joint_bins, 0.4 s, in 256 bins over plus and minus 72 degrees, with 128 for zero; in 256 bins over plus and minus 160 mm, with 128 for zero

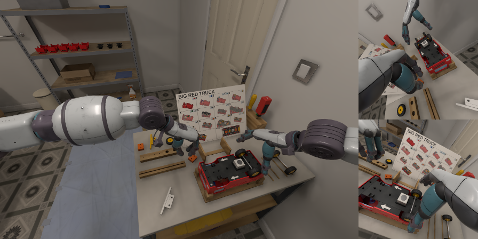R joints 117 82 -114 130 57 -41 49, 558 -293 159, -2 16 -99, 96 27 2, 119, tips 18 -19 150, 32 141 149, 6 143 152. L joints 95 44 -86 120 73 -52 4, 568 -17 157, 0 0 -100, -30 95 0, 13, tips 21 -41 153, 34 -75 154, 9 -75 154. Torso joints 490. Base. Camera 194 2 663, 76 2 -66, 2 -100 0

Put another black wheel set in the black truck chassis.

127 136 133 119 134 125 104 255 128 128 128 128 128 128 128 128 128 128 128 128 128 128 128 128 29 128 128 128 128 128 128 128 128 128 128 128 128 128
